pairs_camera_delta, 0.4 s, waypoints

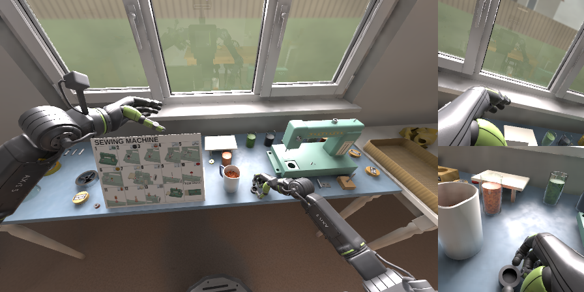R 164 204 708, -50 67 54, -10 -67 73, 18, tips 16 23 106, 17 70 107, 6 44 74, -10 40 66, -22 39 60. L -177 -88 451, 79 15 59, 32 73 -61, 96, tips 15 12 123, 21 -106 124, 4 -106 125, -13 -107 122, -28 -104 102. Base. Camera 637, 0 -74 -68

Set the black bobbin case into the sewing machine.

R: position x=+0 y=+1 z=+0 grip=-3 thumb thumb_x=+0 thumb_y=+2 thumb_z=-1 index index_x=+1 index_y=-4 index_z=-1 middle middle_x=+0 middle_y=+0 middle_z=-2 ring ring_x=+0 ring_y=+0 ring_z=-2 little little_x=+1 little_y=+0 little_z=-2 | L: position x=+0 y=+0 z=+0
